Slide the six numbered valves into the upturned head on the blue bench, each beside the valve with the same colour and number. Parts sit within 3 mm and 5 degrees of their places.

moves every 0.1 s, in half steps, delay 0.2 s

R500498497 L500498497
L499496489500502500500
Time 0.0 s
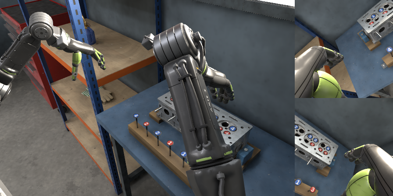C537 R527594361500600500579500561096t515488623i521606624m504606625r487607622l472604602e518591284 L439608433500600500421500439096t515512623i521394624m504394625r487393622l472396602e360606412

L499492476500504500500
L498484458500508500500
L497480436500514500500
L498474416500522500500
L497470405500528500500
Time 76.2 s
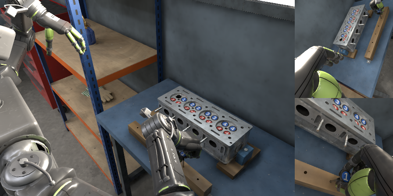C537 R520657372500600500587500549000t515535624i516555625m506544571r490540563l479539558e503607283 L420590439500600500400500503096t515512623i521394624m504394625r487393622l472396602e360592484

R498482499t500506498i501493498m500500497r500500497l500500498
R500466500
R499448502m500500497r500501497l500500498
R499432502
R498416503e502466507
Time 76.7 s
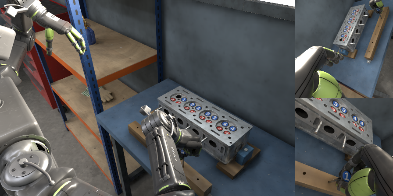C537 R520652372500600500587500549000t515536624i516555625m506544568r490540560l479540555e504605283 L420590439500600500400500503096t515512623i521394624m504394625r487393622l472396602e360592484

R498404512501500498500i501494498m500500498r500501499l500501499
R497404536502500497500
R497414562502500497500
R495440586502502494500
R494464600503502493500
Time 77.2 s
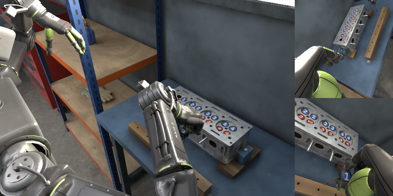C537 R519629378502600502587498549000t515536624i516555625m506544565r490542558l478541553e507596293 L420590438500600500400500503096t515512623i521394624m504394625r487393622l472396602e360592483

R493482607505502494500
R495492609505502494500e509484604
R495498609506502492500e500482602
R495498609506502492500
R493498607506500492500t502506499l500500499
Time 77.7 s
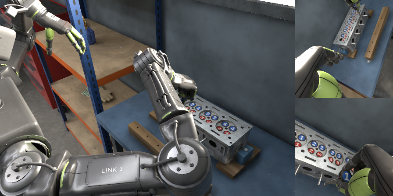C537 R519622406507600504588492547000t515536624i516555625m506544564r490542558l478541553e510590321 L420590439500600500400500503096t515512623i521394624m504394625r487393622l472396602e360592484

R495498609506500492500
R496500607505502494500
R497506600505502494500
R499516581
R503524557504500495500
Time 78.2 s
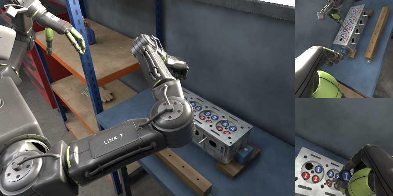C537 R518622434512599508588486545000t516535624i516555625m506544564r490542558l478541552e506590344 L420590439500600500400500503096t515512623i521394624m504394625r487393622l472396602e360592483

R507530529e490512525
R507528511
R504518501
hold
R501502496
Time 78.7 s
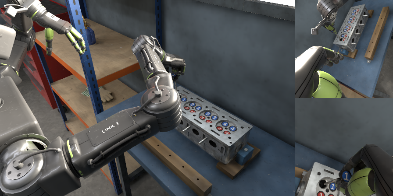C537 R519629448515598509588483545000t516535624i516555625m506544564r490542558l478541552e502593356 L420590439500600500400500503096t515512623i521394624m504394625r487393622l472396602e360591483

hold
hold
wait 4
R499498494
hold
hold
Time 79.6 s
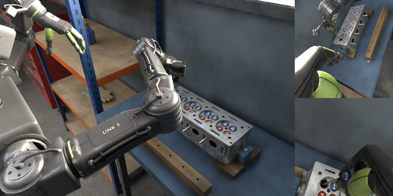C537 R519630448515598510588482545000t516535624i516555625m506544564r490542558l478541552e502594356 L420590439500600500400500503096t515512623i521394624m504394625r487393622l472396602e360592484

R500496497
hold
R501498498503500500500
R502502497504500498500
R502506497
R502508497
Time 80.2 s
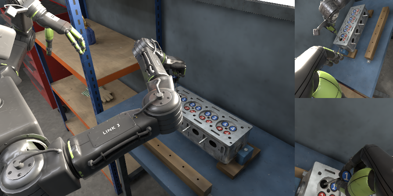C537 R520630448515598511588481544000t516535624i516555625m506544564r490542558l478541552e503594355 L420590439500600500400500503096t515512623i521394624m504394625r487393622l472396602e360592484

R501506498
R501504498
R500502500
R500502497
R500502497
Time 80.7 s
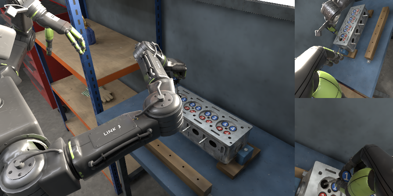C537 R520632448516598511588481544000t516535624i516555625m506544564r490542558l478541552e503595355 L420590439500600500400500503096t515512623i521394624m504394625r487393622l472396602e360592484

hold
R500500497
R500502497
R500502497
R500500497
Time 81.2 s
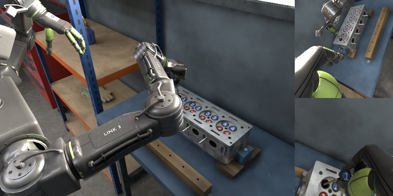C537 R520633448516598511587481545000t516535624i516555625m506544564r490542558l478541552e503596355 L420590439500600500400500503096t515512623i521394624m504394625r487393622l472396602e360591484

R500500497t500507498i501495499
R500502497
hold
hold
hold
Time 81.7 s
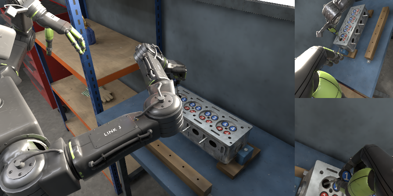C537 R521634448516598511588481545000t515536624i516556626m506544564r490542558l478541552e503596355 L420590439500600500400500503096t515512623i521394624m504394625r487393622l472396602e360592484

R500494497
R498490496
R498486496
R499488494
R501492496
R502498497
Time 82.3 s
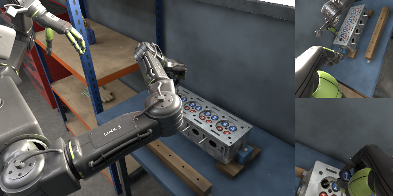C537 R520632448516598511588481544000t515536624i516556626m506544564r490542558l478541552e503595355 L420590439500600500400500503096t515512623i521394624m504394625r487393622l472396602e360591484

R501502498
R500504497
R500502497
hold
R500500497
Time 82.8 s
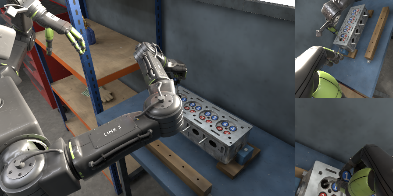C537 R521633448516598511587481545000t515536624i516556626m506544564r490542558l478541552e503596355 L420590439500600500400500503096t515512623i521394624m504394625r487393622l472396602e360592484

R500502497
R500502497
R501502498
hold
R500500497
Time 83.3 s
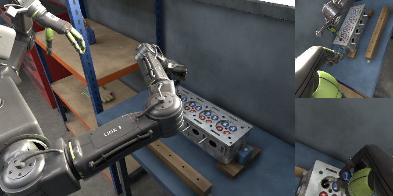C537 R521634448516598511588481545000t515536624i516556626m506544564r490542558l478541552e503596355 L420590439500600500400500503096t515512623i521394624m504394625r487393622l472396602e360592484

R500500497
hold
hold
R501508498
R503520500
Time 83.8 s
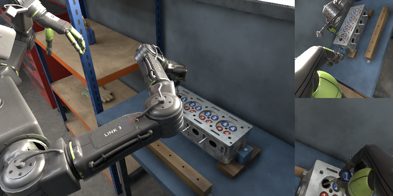C537 R521635448516598511588481545000t515536624i516556626m506544564r490542558l478541552e503597355 L420590439500600500400500503096t515512623i521394624m504394625r487393622l472396602e360592484

R504530501t502506499i501493498
R504534501e499512504
R504536501
R505532504
R503528502
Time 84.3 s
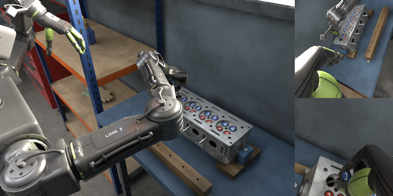C537 R522643449516598511588481544000t516535624i517556626m506544564r490542558l478541552e503600356 L420590439500600500400500503096t515512623i521394624m504394625r487393622l472396602e360592483

R503520500
R501510498
hold
hold
hold
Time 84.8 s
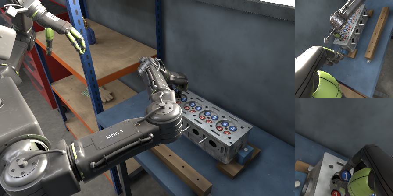C537 R523648450516598511588481544000t516535624i517556626m506544564r490542558l478541552e503603357 L420590439500600500400500503096t515512623i521394624m504394625r487393622l472396602e360592483

Rt500504499i500497499
Rt500501500i500499500
Rt500498500i500502500
Rt500496500i500504500
Rt500490499i499511499m500500502r500500502l500500502
Rt500486499i499516499r500499504
Rt500490500i499511500m500499507l501498505
Rt499496500r500500504l500499503
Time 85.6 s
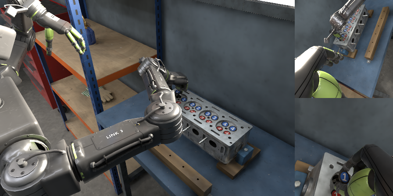C537 R523648450516598511588481544015t516525624i516567625m506544566r490542559l478541553e503603357 L420590439500600500400500503096t515512623i521394624m504394625r487393622l472396602e360592483

Rt500501500m500500506r500501503l500500503
Rt500502500i500499500m500500504r500500502l500500502
Rt500501500r500500502
hold
Rr500499501l501500501
Rr500499501l501500501
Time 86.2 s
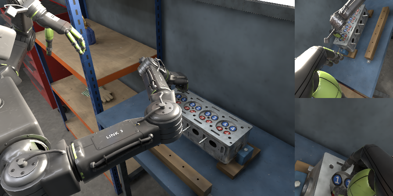C537 R523648450516598511588481544020t515522624i515572626m506543574r490540565l479539559e503603357 L420590439500600500400500503096t515512623i521394624m504394625r487393622l472396602e360592483

hold
Rl500500501
Rr500500501
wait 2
R498484496t500488500i500512500
R495466493t500486500i500514500
R489442488499498504500
R478426483497498507500
R460418473494498508500e498450493
